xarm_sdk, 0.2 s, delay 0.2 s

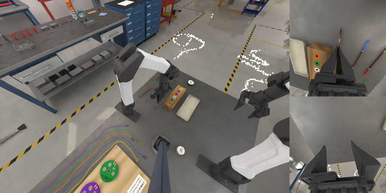R 398 -295 115, -3 4 -100, 4 100 4, 75. L 225 151 52, -19 -19 -96, 11 97 -21, 5. Camera -103 40 632, 45 31 -84, 57 -82 0
right.set_servo_cartesian([397.6, -295.2, 114.9, 177.8, -1.7, 177.9])
right.set_gripper_position(850)
left.set_servo_cartesian([225.5, 151.0, 51.8, -167.5, -9.2, 171.5])
left.set_gripper_position(55)

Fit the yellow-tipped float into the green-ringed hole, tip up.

left.set_servo_cartesian([236.2, 143.4, 69.9, -163.5, 2.2, 160.2])
left.set_gripper_position(0)
